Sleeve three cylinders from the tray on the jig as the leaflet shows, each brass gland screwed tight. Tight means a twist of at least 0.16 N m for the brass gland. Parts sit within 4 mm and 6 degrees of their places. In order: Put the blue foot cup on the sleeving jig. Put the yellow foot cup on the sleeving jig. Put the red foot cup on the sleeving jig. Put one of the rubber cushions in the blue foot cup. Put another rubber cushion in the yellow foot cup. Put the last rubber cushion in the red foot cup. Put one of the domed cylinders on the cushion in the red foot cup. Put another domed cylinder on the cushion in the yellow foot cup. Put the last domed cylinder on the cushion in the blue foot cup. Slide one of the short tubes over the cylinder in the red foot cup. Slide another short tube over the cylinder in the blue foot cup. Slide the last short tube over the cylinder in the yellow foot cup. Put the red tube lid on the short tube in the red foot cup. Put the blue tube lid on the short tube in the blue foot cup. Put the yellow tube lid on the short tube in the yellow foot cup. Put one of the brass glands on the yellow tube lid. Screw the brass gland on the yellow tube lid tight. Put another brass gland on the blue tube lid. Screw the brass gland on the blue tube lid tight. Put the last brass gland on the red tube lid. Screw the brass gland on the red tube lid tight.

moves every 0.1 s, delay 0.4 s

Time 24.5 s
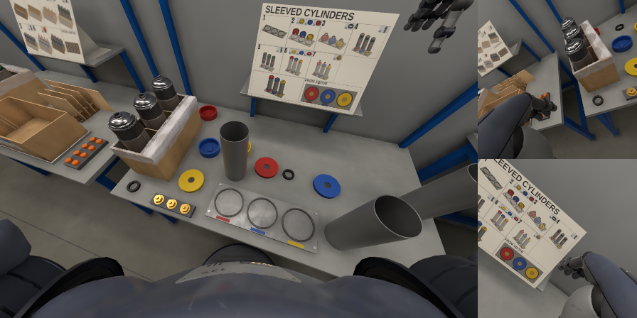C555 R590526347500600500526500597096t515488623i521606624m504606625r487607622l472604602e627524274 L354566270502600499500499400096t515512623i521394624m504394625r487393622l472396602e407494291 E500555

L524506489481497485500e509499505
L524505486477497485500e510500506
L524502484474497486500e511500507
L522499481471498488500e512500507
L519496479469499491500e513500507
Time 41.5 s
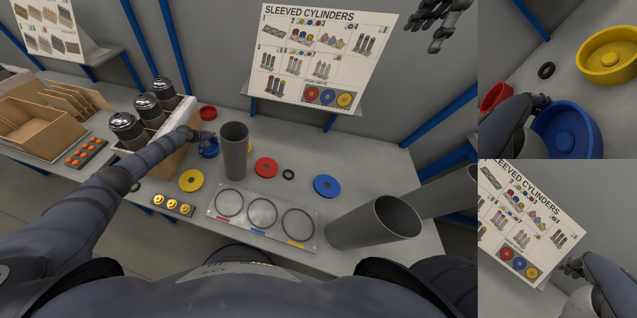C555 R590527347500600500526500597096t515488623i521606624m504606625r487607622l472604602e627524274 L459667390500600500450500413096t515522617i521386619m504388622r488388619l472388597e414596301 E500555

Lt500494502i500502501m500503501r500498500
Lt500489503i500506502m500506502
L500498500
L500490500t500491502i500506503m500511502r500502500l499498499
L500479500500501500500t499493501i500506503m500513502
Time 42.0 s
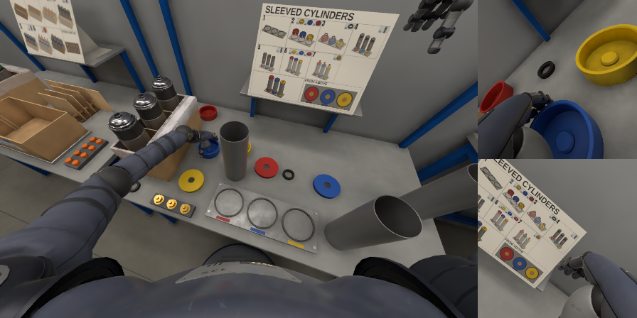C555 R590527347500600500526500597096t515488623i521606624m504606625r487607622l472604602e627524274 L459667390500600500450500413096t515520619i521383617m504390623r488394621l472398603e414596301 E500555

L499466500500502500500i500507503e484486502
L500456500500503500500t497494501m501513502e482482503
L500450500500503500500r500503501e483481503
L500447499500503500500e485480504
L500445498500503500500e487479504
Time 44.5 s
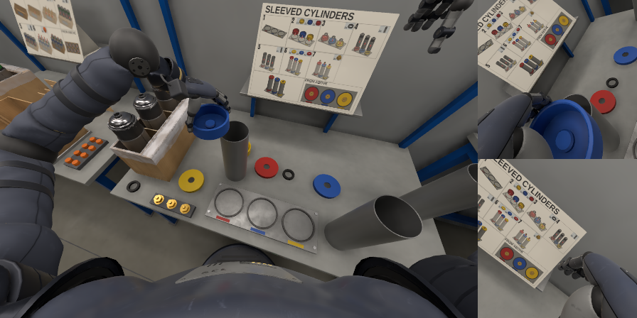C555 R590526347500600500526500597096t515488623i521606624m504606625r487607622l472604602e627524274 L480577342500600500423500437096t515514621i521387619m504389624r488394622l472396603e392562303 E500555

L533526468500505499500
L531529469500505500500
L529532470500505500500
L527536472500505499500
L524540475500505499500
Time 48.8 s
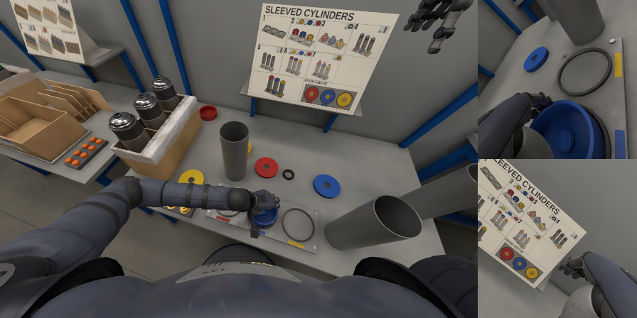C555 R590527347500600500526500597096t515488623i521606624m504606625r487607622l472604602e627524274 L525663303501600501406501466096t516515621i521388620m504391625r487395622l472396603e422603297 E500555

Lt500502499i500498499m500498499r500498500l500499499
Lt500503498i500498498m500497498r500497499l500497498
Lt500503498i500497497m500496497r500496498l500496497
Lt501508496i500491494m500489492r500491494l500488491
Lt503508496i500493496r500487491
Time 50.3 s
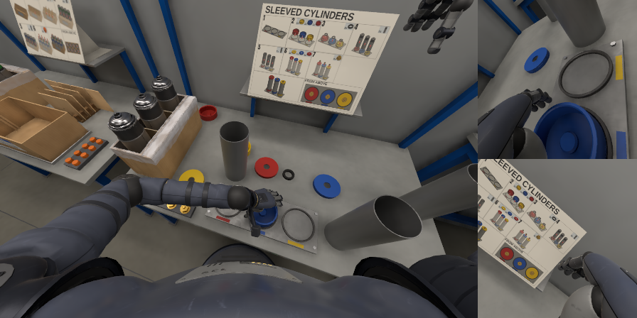C555 R590527347500600500526500597096t515488623i521606624m504606625r487607622l472604602e627524274 L524658303500600500406500466096t514527614i521379614m504378615r487378611l472385594e421600300 E500555

L451479494500509500500e452464492
L452480494499508500500
L455481494499508500500
L461484495499508501500
L468486496499506501500
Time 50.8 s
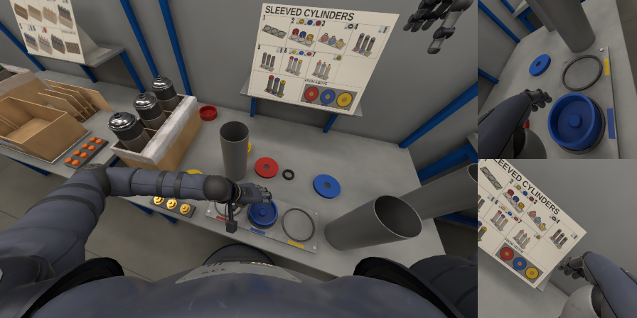C555 R590527347500600500526500597096t515488623i521606624m504606625r487607622l472604602e627524274 L508645301500600500403500476096t514527614i521379614m504378615r487378611l472384593e404589300 E500555

L479491498499504500500
hold
L499500500
hold
hold
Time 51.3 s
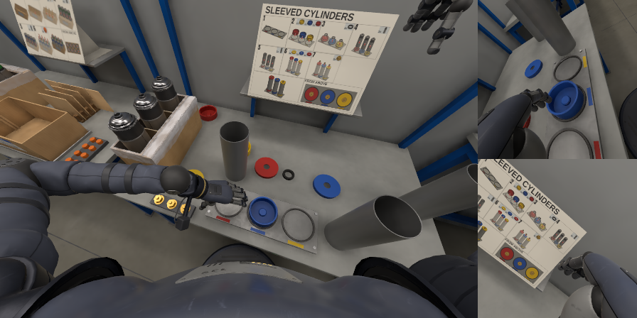C555 R590527347500600500526500597096t515488623i521606624m504606625r487607622l472604602e628524274 L484635298500600500400500490096t514527614i521379614m504378615r487378611l472384593e381571289 E500555

B501500496
B503500485
B506500469
R503501500 B509500455
B511499444
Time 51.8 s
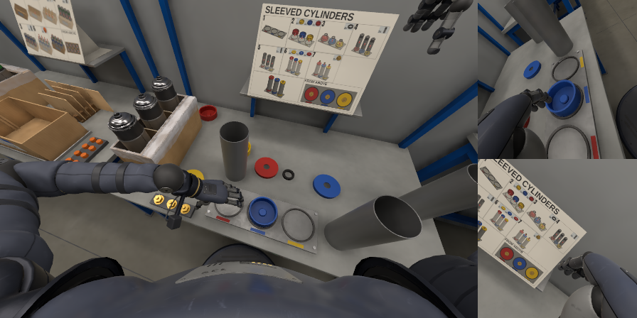C555 R590527347500600500526500597096t515488623i521606624m504606625r487607622l472604602e628524273 L483635298500600499400500491096t514527614i521379614m504378615r487378611l472384593e381570290 E500555

L502500500 B513499435
B514499431
B514499430
R500499499 B513499432
B512499438
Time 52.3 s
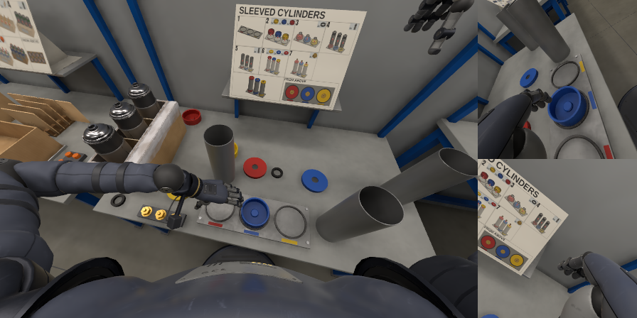C555 R590527347500600500526500597096t515488623i521606624m504606625r487607622l472604602e629524271 L483635298500600499400500491096t514527614i521379614m504378615r487378611l472384593e383570293 E500555

B511499447
R499500500 B509500458
B506500471
B503500486
R498499500 L498500499
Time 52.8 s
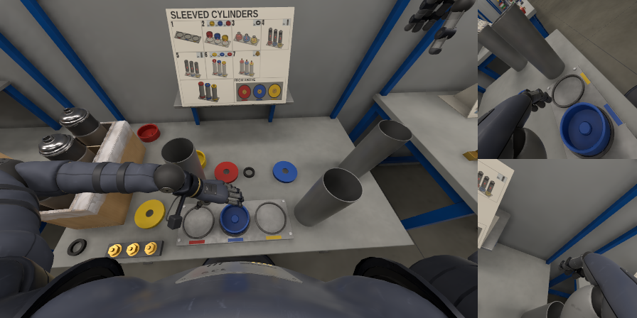C555 R590527347500600500526500597096t515488623i521606624m504606625r487607622l472604602e628524271 L483635298500600499400500491096t514527614i521379614m504378615r487378611l472384593e382570292 E500555

hold
hold
R500500500
hold
hold
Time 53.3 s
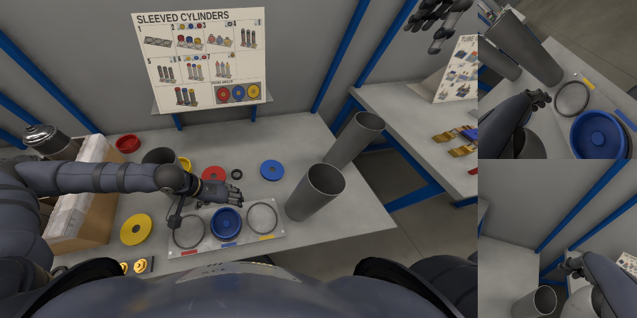C555 R590527347500600500526500597096t515488623i521606624m504606625r487607622l472604602e627524274 L483635298500600499400499491096t514527614i521379614m504378615r487378611l472384593e381570289 E500555

hold
L500486500t502502499i500499499m500499499r500499499l499496497
L500471500
L499461503t501502499
L497454506r500499500
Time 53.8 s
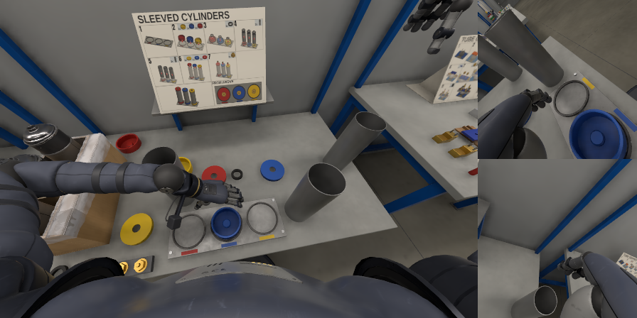C555 R590527347500600500526500597096t515488623i521606624m504606625r487607622l472604602e627524274 L482635298500600499400500491096t514527614i521379614m504378615r487378611l472384593e381570289 E500555

L495452513
L492454521
L489457527
L486460530
L480464532500501500500
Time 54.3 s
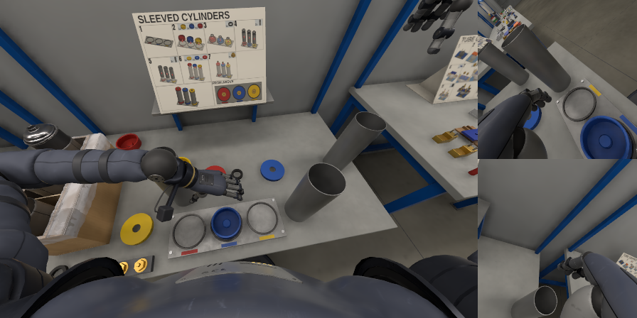C555 R590527347500600500526500597096t515488623i521606624m504606625r487607622l472604602e627524274 L482616300500600500400500491096t515529613i521378613m504377614r487376610l471380590e379559290 E500555

L472470532e492487489
L465477529500501500500e489490485
L459484527500501500500e488495483
L455491525500501500500
L454497525500501501500
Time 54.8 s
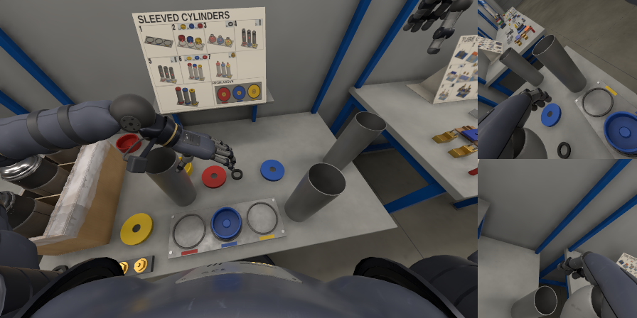C555 R590527347500600500526500597096t515488623i521606624m504606625r487607622l472604602e627524274 L473593316500600500400500492096t515530613i521378613m504377614r487376611l471380590e375549286 E500555

L455503526
L458508529
L462515533500498500500
L467522534500496500500
L474529533500495501500e505507509
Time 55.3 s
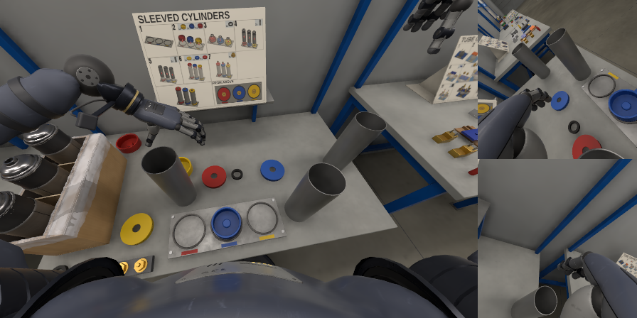C555 R590527347500600500526500597096t515488623i521606624m504606625r487607622l472604602e628524274 L450587331500600500400500494096t515530613i521378613m504377614r487376611l471380590e370549277 E500555

L479536531500495501500e507507512
L484542526501496501500
L488547519501497501500
L493550512
L496552508501498500500
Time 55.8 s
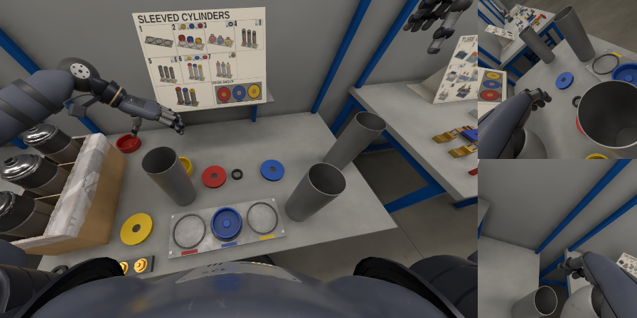C555 R590527347500600500526500597096t515488623i521606624m504606625r487607622l472604602e628524274 L431599349501600499401501488096t515530613i521378613m504377614r487376611l471380590e372553281 E500555

L498552504e506517504
L499552501e507517505
L500550500e509520506
L501548499e510520505
L500540500501499500500
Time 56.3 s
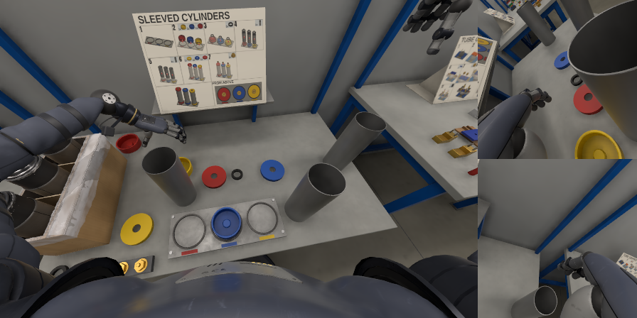C555 R590527347500600500526500597096t515488623i521606624m504606625r487607622l472604602e628524274 L426623357500600499401500484096t515530613i521378613m504377614r487376611l471380590e375562284 E500555

L500530500
L500516500
hold
L500500500
hold
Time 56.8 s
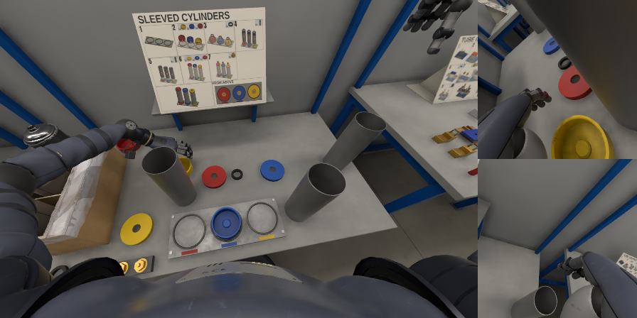C555 R590527347500600500526500597096t515488623i521606624m504606625r487607622l472604602e628524274 L426650357500600500401500483096t515530613i521378613m504377614r487376611l471380590e380572287 E500555

L500501500
L501510500
L503519500
L502522499
L500520499
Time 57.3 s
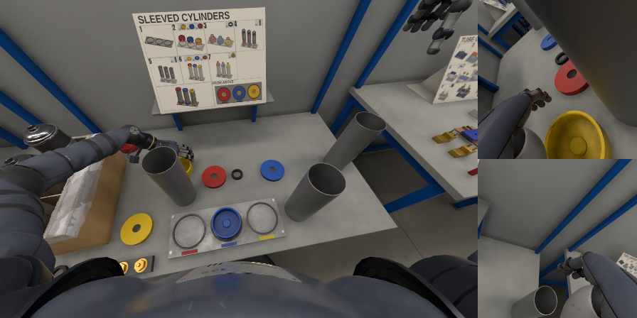C555 R590527347500600500526500597096t515488623i521606624m504606625r487607622l472604602e627524274 L426654357500600500402500483096t515530613i521378613m504377614r487376611l471380590e381574288 E500555

L500517500
L500513500
L500508500
hold
hold
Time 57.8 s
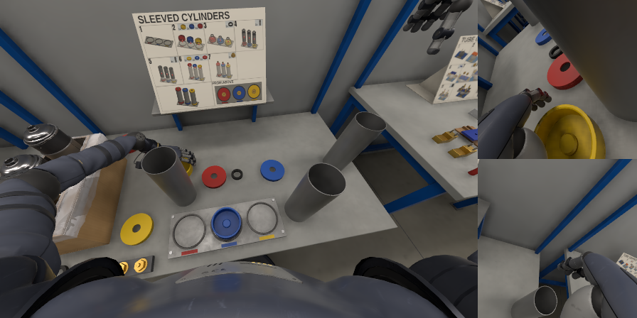C555 R590527347500600500526500597096t515488623i521606624m504606625r487607622l472604602e628524274 L426665357500600500402500483096t515530613i521378613m504377614r487376611l471380590e386580289 E500555

hold
Lt500495503i500504503m500505504r500506504l501503503
hold
Li500504504m500505504r500506504l501503503
Li500504503m500506503r500505503l500503503
Lt500499501i500506504m500506504r500504503l500504503
Lt500498501i500507504m500505503r500504503l500504504
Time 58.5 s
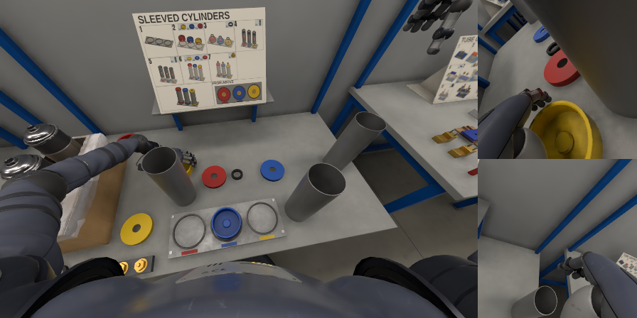C555 R590527347500600500526500597096t515488623i521606624m504606625r487607622l472604602e628524274 L426667357500600500402500483096t515528614i521379615m504379616r487379613l471382591e386582289 E500555

Lt500497502i500506504m500505503r500504503l500504504
Lt500496502i500501500m500505503r500505503l500506504
Lt500496503m500505503r500506503l500504503
Lt500501499m500505502r500506502l500506504
Lm500501500r500505501l500505503
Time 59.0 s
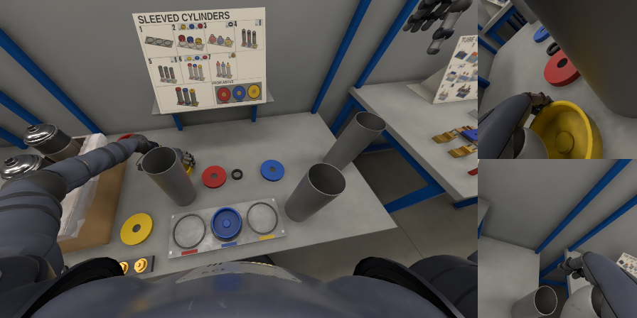C555 R590527347500600500526500597096t515488623i521606624m504606625r487607622l472604602e627524274 L426667357500600501402500483096t515523617i521387620m504387622r487386618l472387596e386582289 E500555

Lt500495501i500502501m500502500r500502501l500502501
Lt500489504i500505502m500503500
Lt500486505i500507503m500505501
L500494500t500490503m500506501
L501485500i499508503m500509501r500501500e493488500
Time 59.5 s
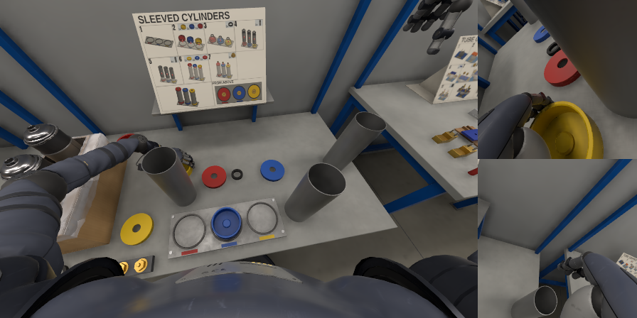C555 R590527347500600500526500597096t515488623i521606624m504606625r487607622l472604602e628524274 L426667357500600501402500483096t515523617i521387620m504392624r487394621l473398604e386582289 E500555

L500472500t498494501r500502501
L500460500500499500500t497495501
L500452500
L500447500
L500445500499499500500e488474495
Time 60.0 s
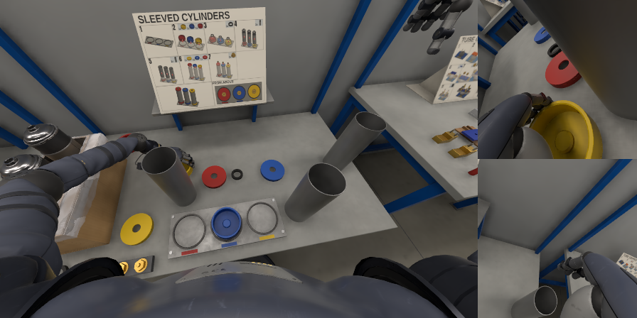C555 R590527347500600500526500597096t515488623i521606624m504606625r487607622l472604602e628524274 L427664357500600500402500483096t516515621i522387620m503390624r487393622l473399604e385579289 E500555

L500445500e490474496
L501445500t497495501m502509502r501502500
L501445499500499500500
L501445499
L503445498
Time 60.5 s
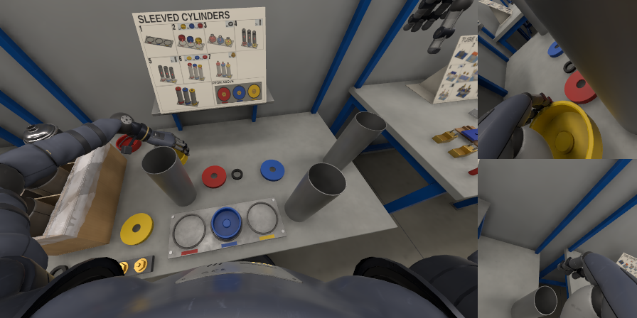C555 R590527347500600500526500597096t515488623i521606624m504606625r487607622l472604602e628524274 L427638357500600500402500481096t516516620i521388620m503391624r487394622l473399604e377566286 E500555

L505446496e497481498
L507447493499499500500e497481497
L513450487t497496501i499508503e497483497
L520457479e496486494
L529469472500499500500e496490493
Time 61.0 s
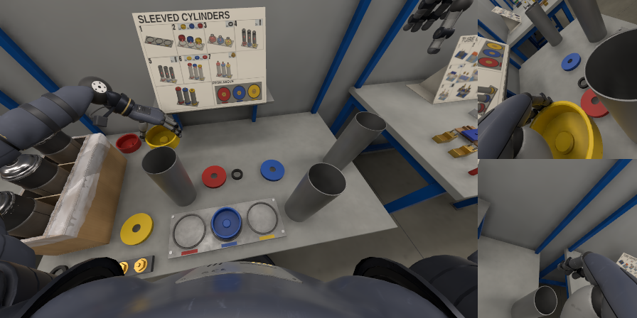C555 R590527347500600500526500597096t515488623i521606624m504606625r487607622l472604602e628524274 L428604357500600500402500480096t515516620i522389621m504391625r488394622l473399604e373553282 E500555

L536482468500498500500e497493494
L542492468500497500500e498497497
L546499471500496499500t499495501i499507502r500502501e502496503
L547503473500495499500
L547505473499496500500
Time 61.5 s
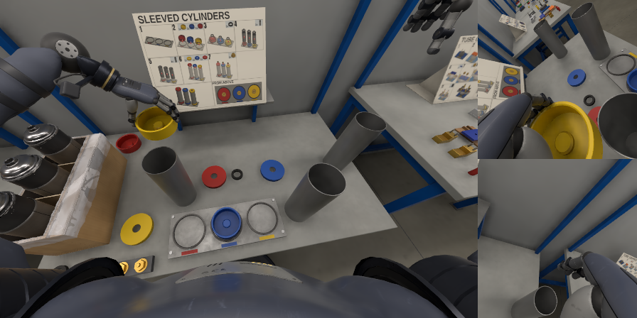C555 R590527347500600500526500597096t515488623i521606624m504606625r487607622l472604602e628524274 L437583348499600500402499478096t514517620i522389621m504391625r488395622l473399604e371547280 E500555

L547504472
L546503471500500499500t500494501m500508501r500501500l499498499
L542508471500502499500
L538515473500503499500e518498522
L527522480e513503516
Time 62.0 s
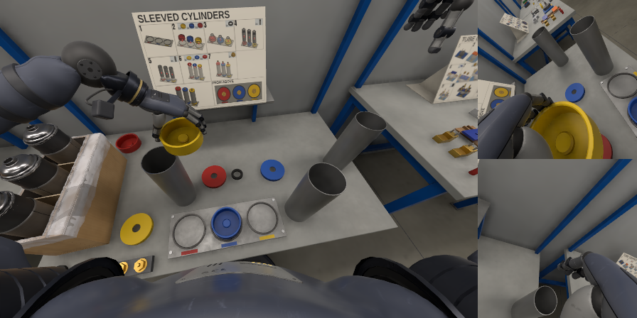C555 R590526347500600500526500597096t515488623i521606624m504606625r487607622l472604602e627524274 L464582330499600500404499471096t514517620i522390621m504392625r488395622l473398604e375544286 E500555

L512527490
L502523497
L499510500
hold
L500499500
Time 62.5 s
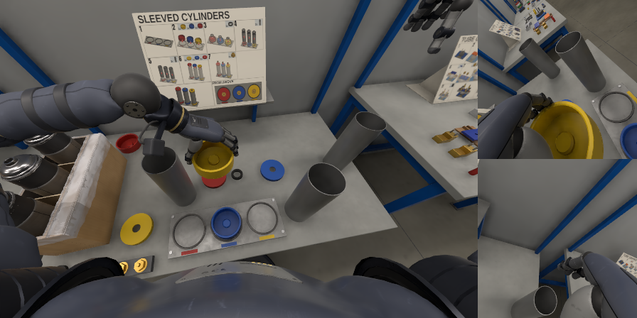C555 R590527347500600500526500597096t515488623i521606624m504606625r487607622l472604602e627524274 L483589317500600500403500474096t515517619i521390621m504392625r487395622l472397603e382545295 E500555

hold
B496500505
B485500519
B473499535
R497497494 L498498495 B468499542
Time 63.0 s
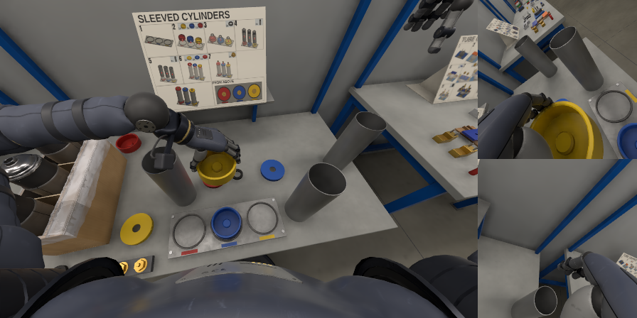C555 R590526347500600500526500597096t515488623i521606624m504606625r487607622l472604602e627524274 L484595316500600500404500474096t516517619i521390621m504392625r487395622l472397603e382548295 E500555

B472499536
B484500520
hold
R505505508
hold
